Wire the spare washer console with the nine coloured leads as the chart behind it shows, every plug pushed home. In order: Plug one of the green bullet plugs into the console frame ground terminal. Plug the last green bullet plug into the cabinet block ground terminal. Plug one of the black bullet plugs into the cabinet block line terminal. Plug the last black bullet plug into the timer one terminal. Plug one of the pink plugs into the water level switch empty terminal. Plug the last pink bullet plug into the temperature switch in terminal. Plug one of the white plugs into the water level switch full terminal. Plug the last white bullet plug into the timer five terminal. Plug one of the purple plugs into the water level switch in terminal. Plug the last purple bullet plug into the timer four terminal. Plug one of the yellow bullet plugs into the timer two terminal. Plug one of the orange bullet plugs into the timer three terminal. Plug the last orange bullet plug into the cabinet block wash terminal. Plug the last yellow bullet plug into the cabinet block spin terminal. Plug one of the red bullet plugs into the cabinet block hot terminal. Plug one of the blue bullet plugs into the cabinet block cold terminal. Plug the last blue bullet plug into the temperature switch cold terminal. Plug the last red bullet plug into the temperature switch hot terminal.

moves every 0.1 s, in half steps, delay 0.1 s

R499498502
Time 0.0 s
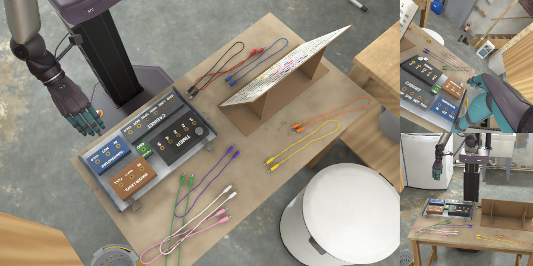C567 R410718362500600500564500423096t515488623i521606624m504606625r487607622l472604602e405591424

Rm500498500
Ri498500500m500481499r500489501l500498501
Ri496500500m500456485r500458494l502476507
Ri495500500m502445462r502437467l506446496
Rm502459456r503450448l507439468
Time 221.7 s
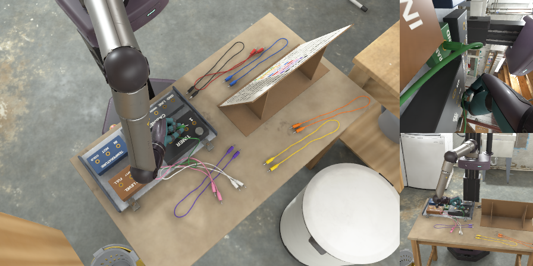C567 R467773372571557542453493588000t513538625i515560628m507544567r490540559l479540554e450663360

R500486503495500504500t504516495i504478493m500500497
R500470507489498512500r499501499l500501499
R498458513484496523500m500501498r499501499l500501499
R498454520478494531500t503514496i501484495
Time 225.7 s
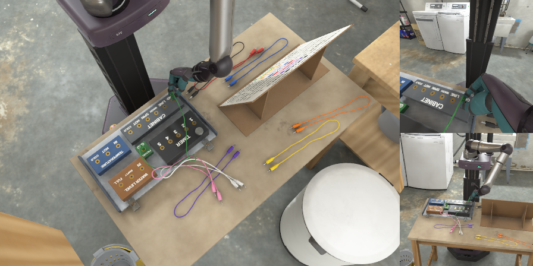C567 R461769403462583460435507576000t512535626i516557627m506545566r490542559l479541553e505655454

R493508503495500479500
R496506502
R496506502
R497506500
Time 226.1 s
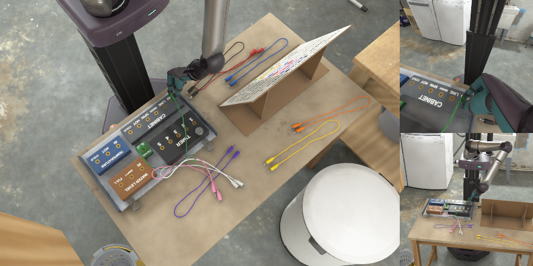C567 R461771403471586458436516576000t513535626i516557627m506545566r490542559l479541553e505650453

R497506500t501514495i502487496
Rt501515495i502486496m500500499r500501499l500500499
Rt501517494i503485495m500500498r500501498
Rt501517494i503483494l500501498
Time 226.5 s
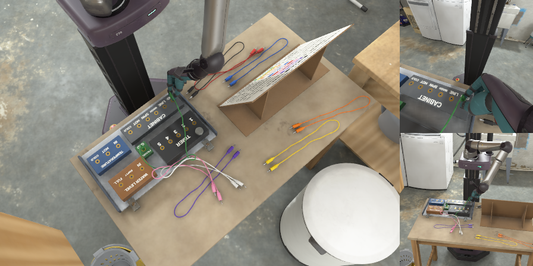C567 R461771404471586458436516575000t514536626i516557627m506545565r490542558l478541553e505650453

Rt501519494i503481494
Ri502481493m500500499r500500499
hold
hold
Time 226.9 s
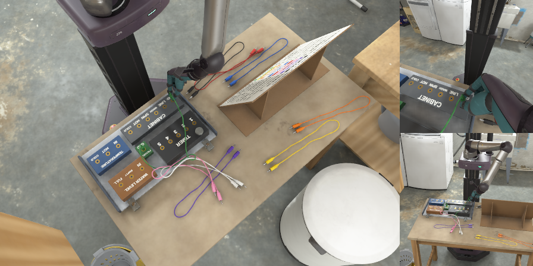C567 R461771404471586458436516575000t514536626i517556627m507545563r490543556l478542551e505651453

hold
R498498499
R498492499
R501492498
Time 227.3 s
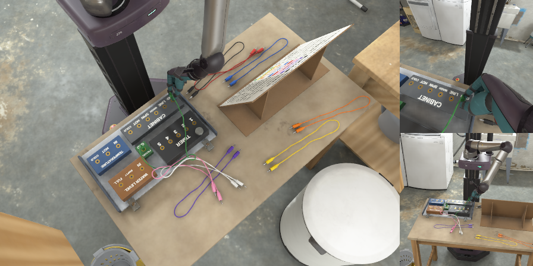C567 R461771404471586458436516575000t513536626i517556627m507545563r490543556l478542551e505650453

R501494498t502518494i502484494
R501500498t503514496i501488496
R500504500t504512497i501490497m500500501r500500501l500500501
R500506500m500500502l501499501
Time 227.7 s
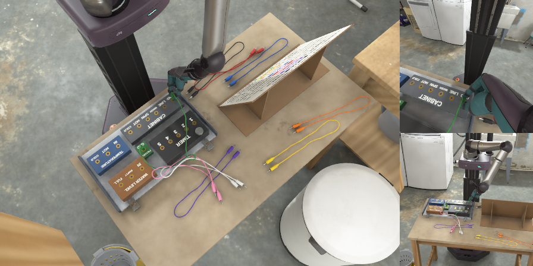C567 R461770403471586458436516575000t511536625i516556627m507545563r490543556l478542551e505650453

R497506500r500500502
Rl501499501
Rt503514496i501487496
Rt504515495i502486495r500500499
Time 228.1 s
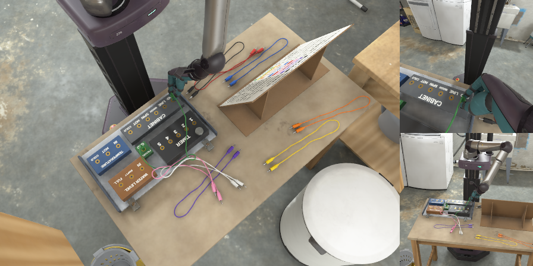C567 R461771403471586458436516575000t512536626i516557627m507545565r490542558l479541553e505650453

Rt503517495i502485495m500500499l500501499
Rt504518494i503484494m500500498r499501498
Rt504519494i503483494l500501499
Rt504520494i503482494
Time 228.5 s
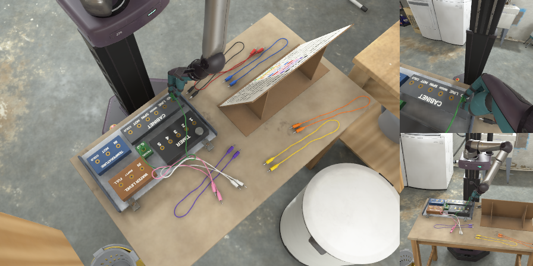C567 R461771403471586458436516575000t512536625i517556627m507545564r490543557l478542552e505651453

Rr500500499l500500499
hold
R498500499
R498494499
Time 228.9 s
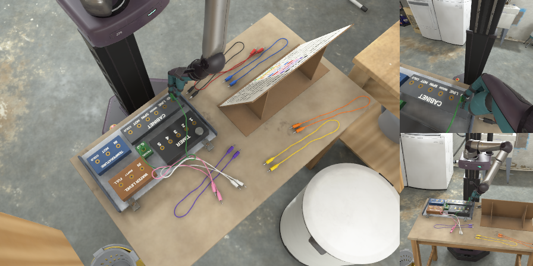C567 R461771403471586458436516575000t513536626i518556627m507545563r490543556l478542551e505651453

R496492499
R489492502t504518494i500485494
R485496504t505514496i500489496
R488502504t505512497i501490497m500500501r500500501l501500501
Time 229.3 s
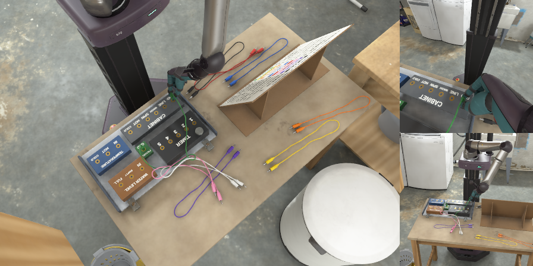C567 R461770403471586458436516575000t512536626i516556627m507545563r490543556l478542551e505650453

R492506501m500500502
R496508499r500499502l501499502
R497506500t502512496i501488496
hold
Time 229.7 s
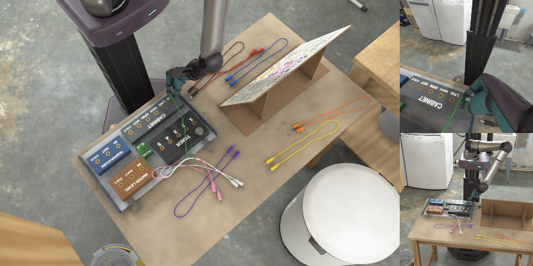C567 R460771403471586458436516575000t514536626i516557627m507545565r490542558l479541552e505650453

Rt501513496i501488496m500500501
Rt502515496i502487496
Rt502516495i503485495m500500499r500501499l500501499
Rt502517495i503484495m500500498r500501498
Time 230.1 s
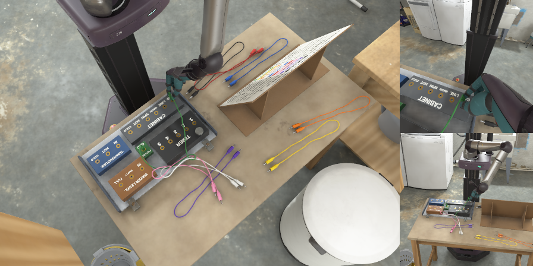C567 R460771404471586458436516575000t514536626i516557627m507545566r490542558l479541553e505651453

Rt502518494i503482494
Rt502519493i502481493m500500498l500500499
hold
R497496500
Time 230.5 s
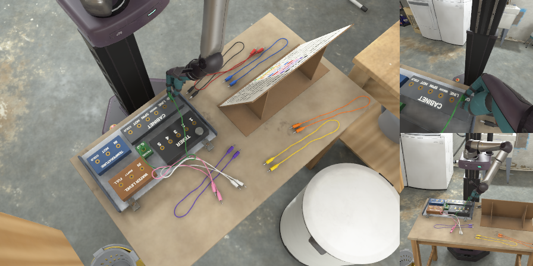C567 R460771404471586458436516575000t513536625i516556627m507545563r490543556l478541551e505651453

R498492499
R502492501t502518495i503484495
R505494503t502514496i502488496
R504500505t502512497i502488497m500500501l501500501
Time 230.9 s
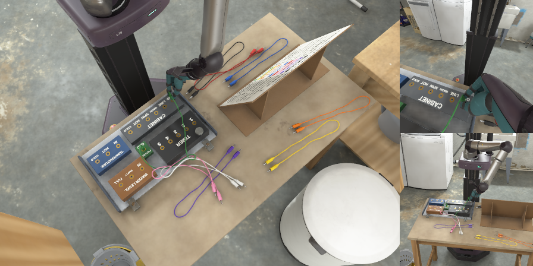C567 R460770404471586458436516575000t512536625i516557627m507545563r490543556l478541551e505650453

R502504504i501489497m500500502r500500501
R499506502i501491497r500499502l501500502
R497506500t503514496m500500502
hold
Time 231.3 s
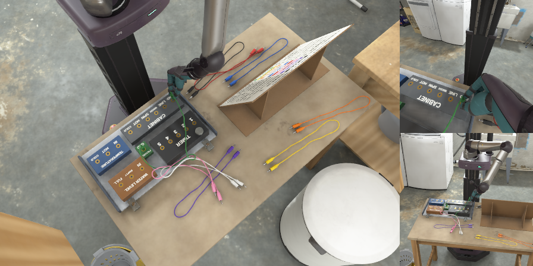C567 R461771404471586458436516575000t512534626i516555626m507545564r490542558l479541553e505650454

hold
R498502499t503517495i502491497
Rt503518495i502490497m500500499r500501499l500500499
Rt503520494i502488496m500500498r500501498
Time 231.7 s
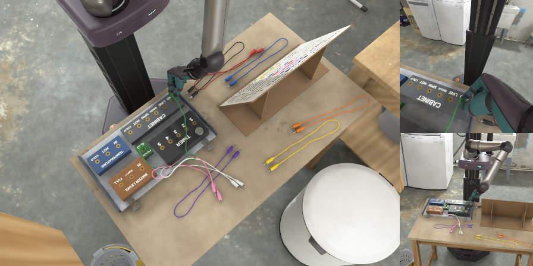C567 R461771404471586458436516575001t512534626i517554626m507545565r490542558l479541553e505650453

Rt503521494i502487496l500500498
Rt503522493i502486495
hold
R497500500i501485494m500501499
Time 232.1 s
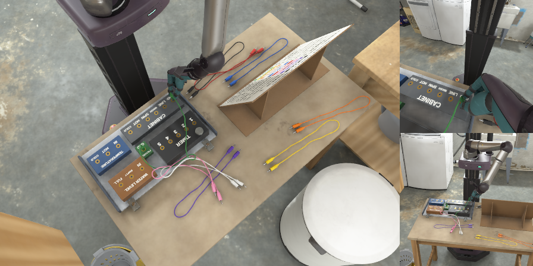C567 R461771404471586458436516575000t513535626i517555627m507545564r490543557l478541551e505650453

R497494500i502483494r499501499
R497492498
R496494492t504518494i503484494
R496498492t504513496i500488496
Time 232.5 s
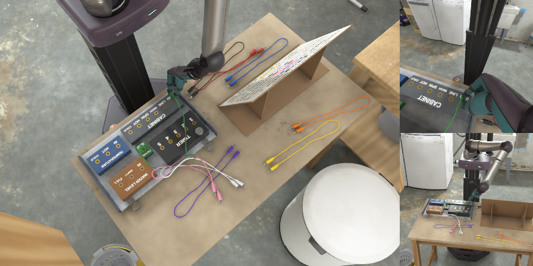C567 R461770404471586458436516575000t511537625i518557627m507546563r489543556l478541551e505650454

R497502493t505511497i499489497m500499501r500499501l500500501
R497506498m500499502
Rr500499502l501500502
R497504500m500500502
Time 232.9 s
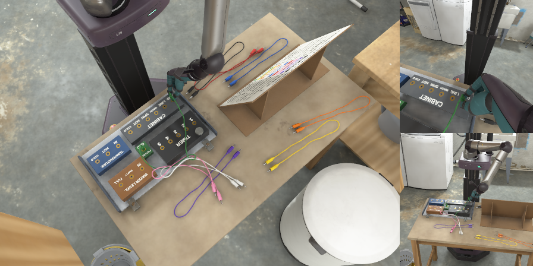C567 R461771403471586458436516575000t513536625i516558627m507545564r490542557l478541552e505650453

hold
hold
Rt501513496i502486496
Rt501514495i502485495m500500499r500500499
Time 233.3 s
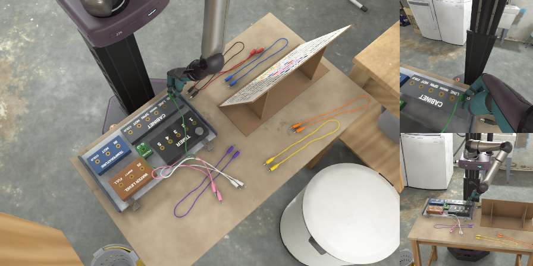C567 R461771403471586458436516575000t514536626i516558627m507545566r490542558l479541553e505651453

Rt502516495i503484495l500500499
Rt502518494i503483494m500500498r500501498
Rt502519494i503482494l500500499
Rt502520494
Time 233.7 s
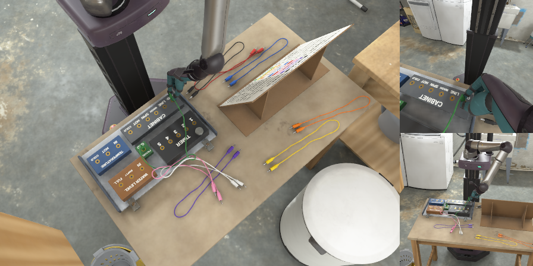C567 R461771403471586458436516575000t513536625i516557627m507545564r490543557l478541552e505651453

R497504500m500500499l500500499
Ri503481493
Rr500500499
hold
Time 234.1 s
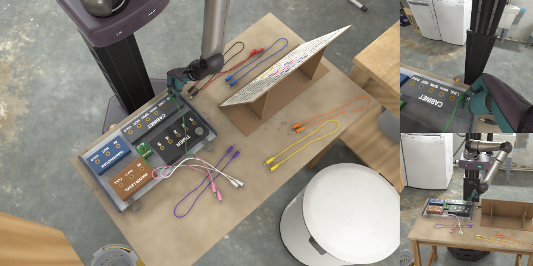C567 R461771403471586458436516575000t513536626i516556627m507545563r490543556l478541551e505651453

R498504499
hold
hold
R498498499
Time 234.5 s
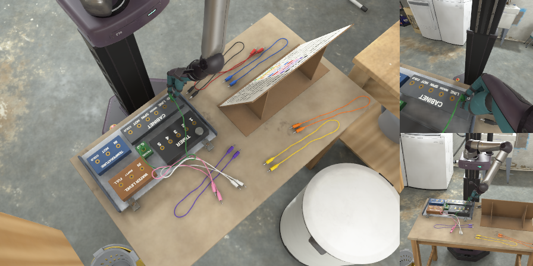C567 R461771403471586458436516575000t513536626i516556627m507545563r490543556l478541551e505651453

R500492500
R502492504
R503494507t502518494i503484494
R503498507t502514496i502488496
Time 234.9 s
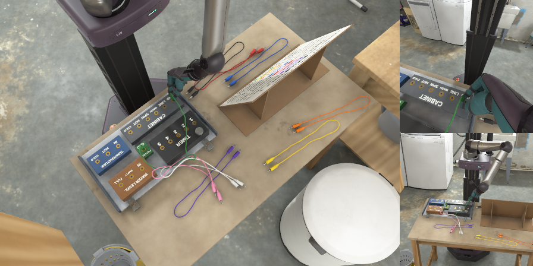C567 R461770403471586458436516575000t512536626i516556627m507545563r490543556l478541551e505650453

R501504506t502512496i502489497m500500501r500500501l501500501
R499506502m500500502r500500502
R497506500r500499502l501500502
Rt503512497m500500502
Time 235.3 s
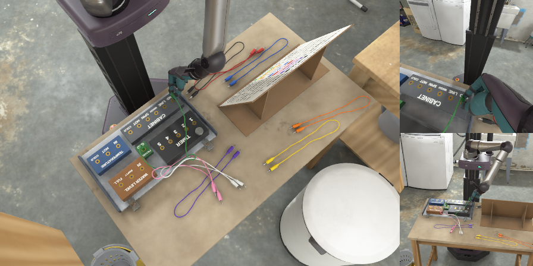C567 R462771404471586458436516575000t511536625i516557627m507545564r490543557l478541552e505650454

Rt503514496
Rt503515496i501488496
Rt503517495i502486496m500500499r500501499l500500499
Rt503518495i502485495m500500498
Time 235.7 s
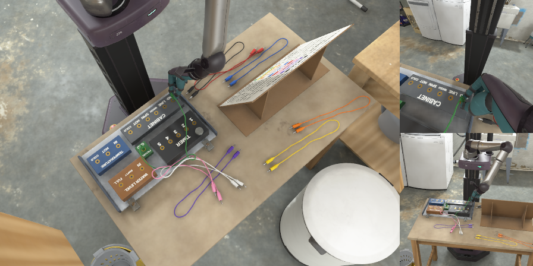C567 R462771404471586458436516575000t512536625i516556627m507545566r490542558l478541553e505651454

Rt503518494i503483494r500501498
Rt503519493i503481493m500500498l500501499
hold
R498496499
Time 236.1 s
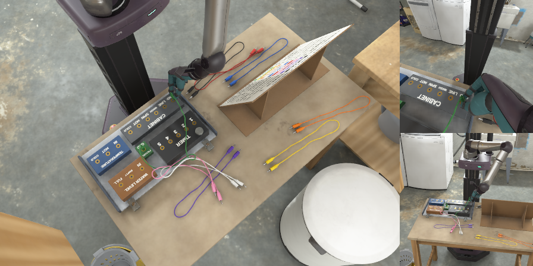C567 R462771404471586458436516575000t512536625i516556627m507545563r490543556l478542551e505651454

R498484499t504520494i503482494
R497480500
Rt505515496i503486496
R497492500t505512497i502490497m500500501
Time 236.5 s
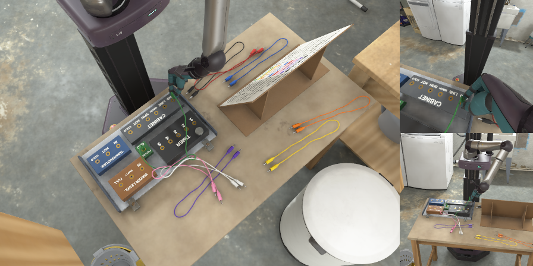C567 R462769404471586458436516575000t511536625i516555627m507545563r490543556l478542551e504649454

Ri501491497m500500502r500499501l501499501
Rr500499502
Rm500500502l501499502
hold
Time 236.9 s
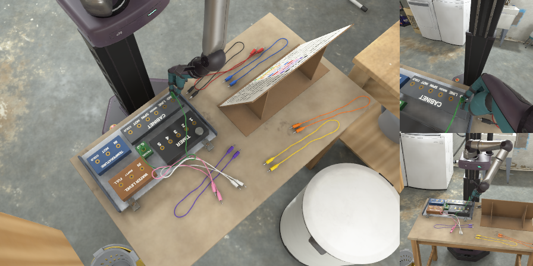C567 R462768404471586458436516575000t511534626i516554626m507545565r490542558l478541552e504648454

hold
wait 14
R496504502492502504500
R495508504485504511500
R495512504478504517500
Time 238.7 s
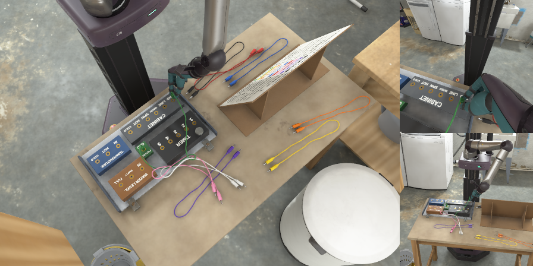C567 R462769404470585456436516575000t511534626i516554626m507545566r490542558l479541553e504649455

R497512505477504518500
R495512504482504512500
R496510502
R497508500
